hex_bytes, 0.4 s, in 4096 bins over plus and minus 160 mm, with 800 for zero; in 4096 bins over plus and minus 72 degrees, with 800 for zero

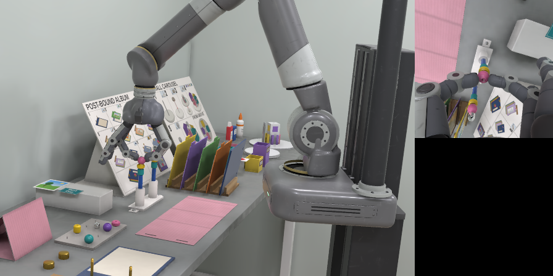R -154 440 1748, 0 100 0, -99 0 10, 14, tips 0 -20 158, 30 100 174, 0 17 160, -30 100 173. Camera 580, 1 21 98, 100 -7 0

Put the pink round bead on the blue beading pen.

800800800800800800DC28007E080080086B7BE8008417FF8008627CD
